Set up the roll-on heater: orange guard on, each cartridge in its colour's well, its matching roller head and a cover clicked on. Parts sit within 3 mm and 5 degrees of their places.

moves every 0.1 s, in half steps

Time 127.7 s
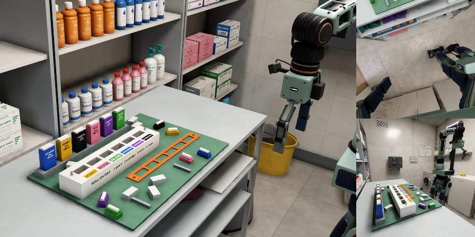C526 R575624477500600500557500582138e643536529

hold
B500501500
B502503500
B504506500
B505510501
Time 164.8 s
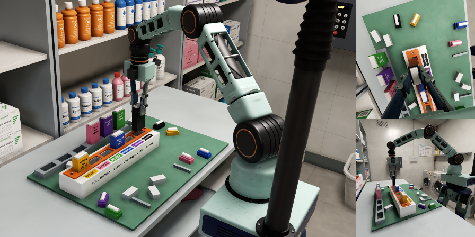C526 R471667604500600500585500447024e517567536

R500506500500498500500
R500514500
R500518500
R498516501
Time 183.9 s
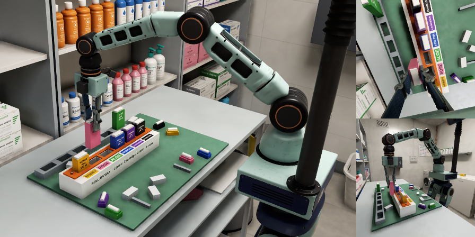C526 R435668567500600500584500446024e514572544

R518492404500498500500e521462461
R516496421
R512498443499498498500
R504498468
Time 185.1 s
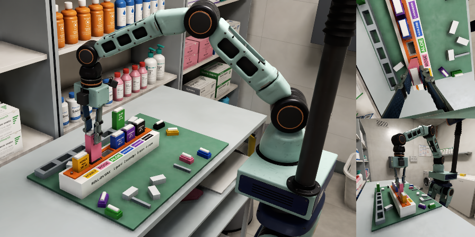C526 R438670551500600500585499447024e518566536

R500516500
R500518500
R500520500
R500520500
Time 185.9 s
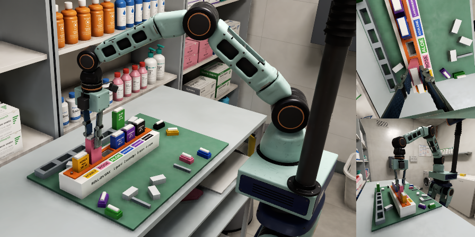C526 R438673551500600501585500447024e516567536

hold
R500536500
R500556500
R500564500
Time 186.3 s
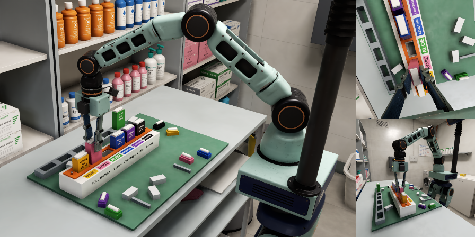C526 R438678551500600501585501447024e515568536

R500562500
R500556500
R500550500
R500538500
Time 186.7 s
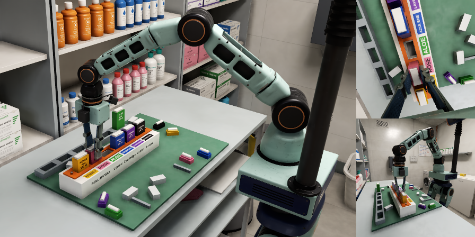C526 R438684551500600501585501447024e513571537

hold
hold
R501520498
R501512498499500498519
R501510498
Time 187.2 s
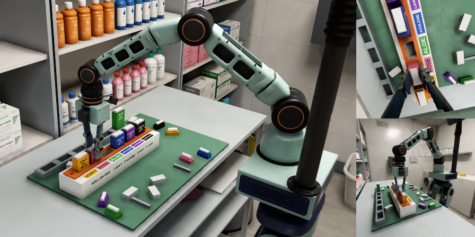C526 R438684551500600500585500447025e513571537

hold
hold
hold
hold
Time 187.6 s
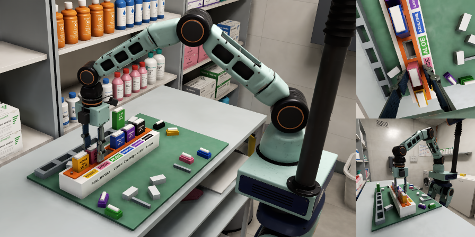C526 R439685551501600500585500447043e513572537

hold
hold
R498474501
R499448502
R502434506
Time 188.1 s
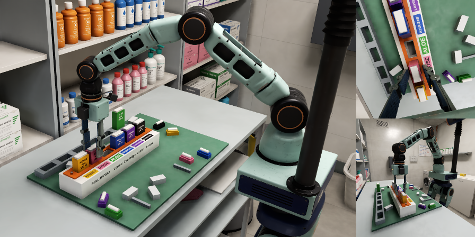C526 R438679551500600500585500447043e515569536

R504440514
R505458542
R509480574
R512492594
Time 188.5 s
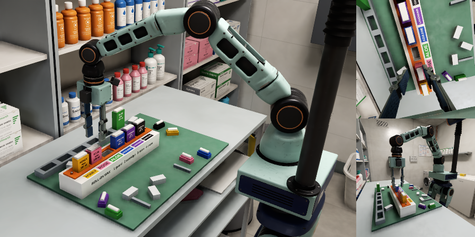C526 R439670560500600500585500447043e518566540

R513496598
R512496600
R512500598
R512502600
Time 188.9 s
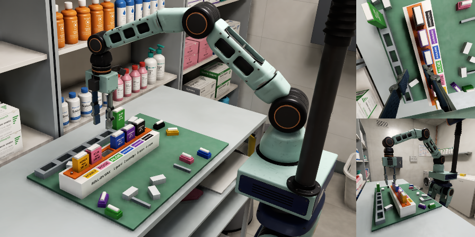C526 R442669582501600500585499447043e518570550

R512502598
R514504600
R512504598
R512506600
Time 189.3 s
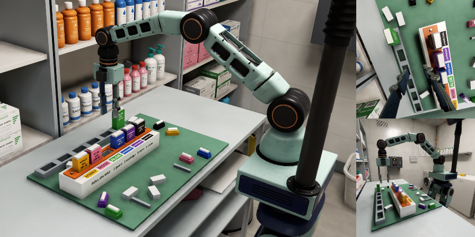C526 R445669604501600500585499447043e517577561

R512508600
R512510598
R511512596
R511516580
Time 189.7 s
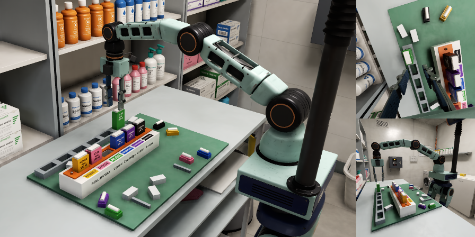C526 R447671625501600500585499447043e517592573

R508518560
R502512532
hold
hold
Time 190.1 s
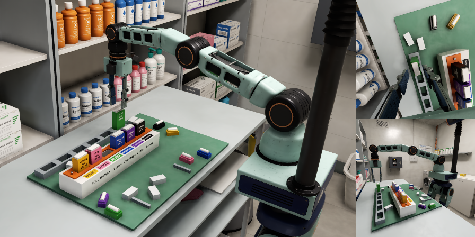C526 R448674634501600500585499447043e516603579

hold
R500520500500504500500
R501540498500506500500
R503552497
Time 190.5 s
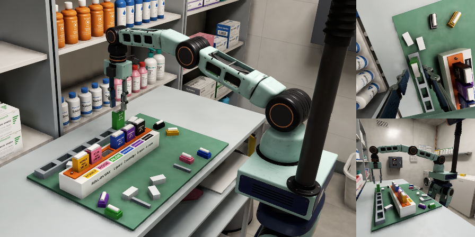C526 R448678633501600500583499445043e516602578

R502546499
R500534500
R498522501
hold
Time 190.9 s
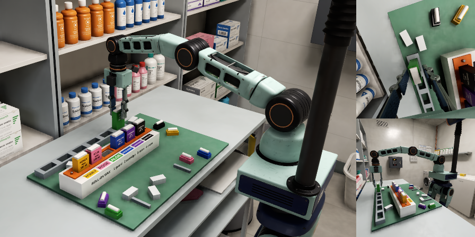C526 R449686633501600500583500445043e516604579

hold
R500500500
R500500500500500500460
R500500500500500500460
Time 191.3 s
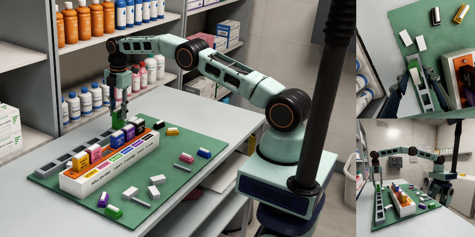C526 R449687633500600500583500445042e516604579

R500500500500500500460
R500500500500500500468
hold
hold
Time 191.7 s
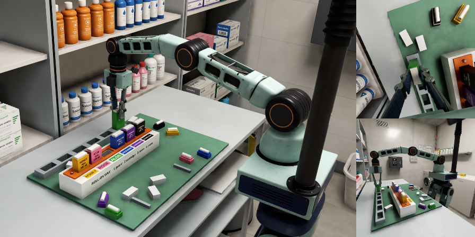C526 R449687633501600500583500445024e516604579

hold
hold
R500472500
R502446499
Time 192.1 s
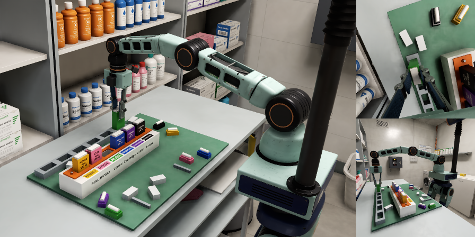C526 R448685633501600500583499445024e516603578

R508438492
R515450479
R518460452
R515468426e522400459
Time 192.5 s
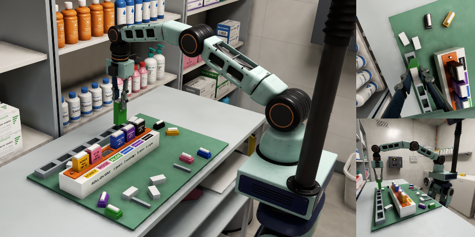C526 R451674628500600500583500445024e519588574

R501474411
R483476405
R472480402498498499500
R466482401
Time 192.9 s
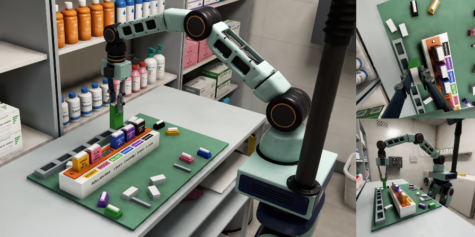C526 R449668608500600500584500445024e520574563

R467484405500498500500
R467486405
R472488402
R480492400
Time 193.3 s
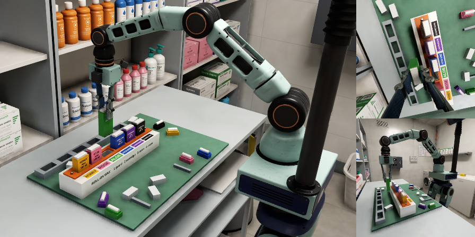C526 R442666586500600501584500446024e519570552

R495496402498498499500
R511502408
R526506427
R533506452500500500500
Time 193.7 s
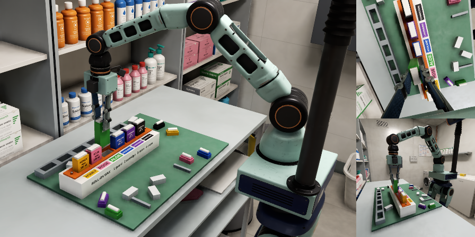C526 R444666567501600500585499447024e521563543

R521504478
R507500494
hold
hold
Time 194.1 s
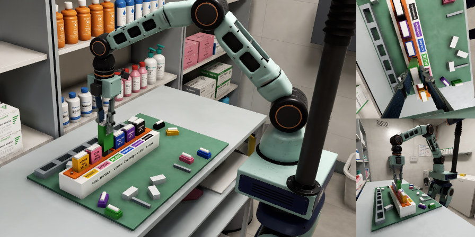C526 R446666564501600500584499447024e523561541

R500508500
R500516500
R500518500
R501516502
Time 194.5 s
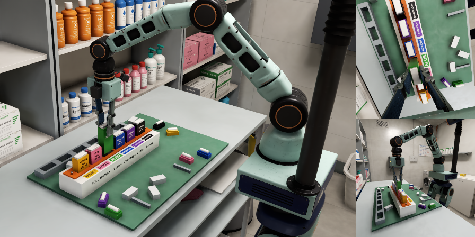C526 R447669564501600500584499447024e522562542

R501516502
R500516500
R500520500
R500520500
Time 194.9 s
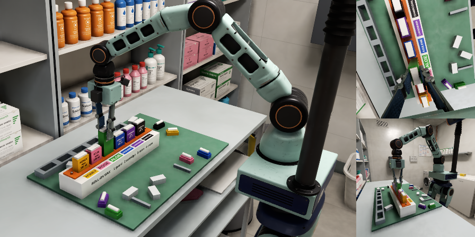C526 R447672564501600500584499447024e521563542

R500520500
hold
hold
hold
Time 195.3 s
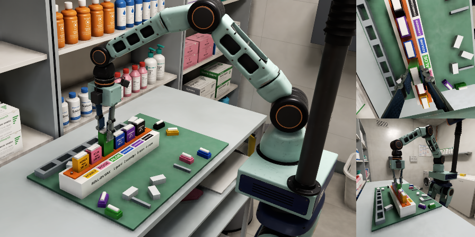C526 R447674564501600500584499446024e520564542

R500532500
R500552500
R500558500
R500552500
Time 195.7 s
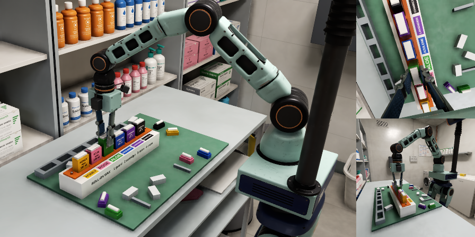C526 R446680564501600500584499446024e518566543

R502548499
R502542499
R502532499
hold
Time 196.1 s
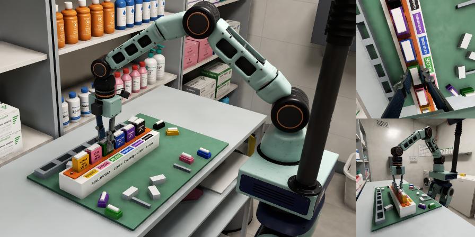C526 R447684564500600500584500446024e517568543

hold
R500522500
R502512499499498498517
R502510499
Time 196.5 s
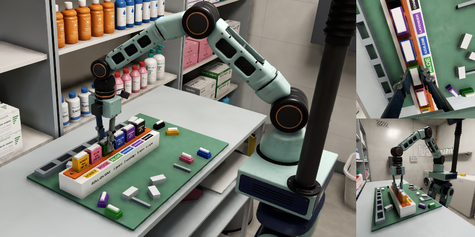C526 R447685564501600500585499447030e517568543

hold
hold
hold
R498500501
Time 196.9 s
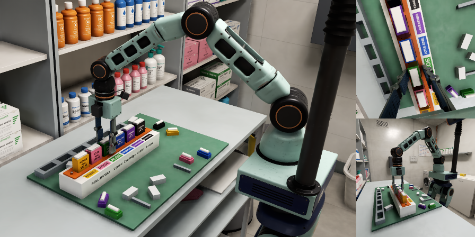C526 R447685564501600500585499447041e517568543

hold
hold
R500474500
R500448500
R501434498
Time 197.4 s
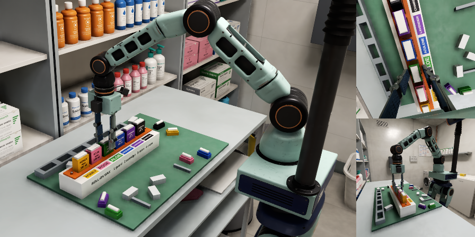C526 R447679564501600500585499447041e519566542

R502434491500496500500
R503454466500490500500e522476490
R505478439500484500500
R508504419500480500500
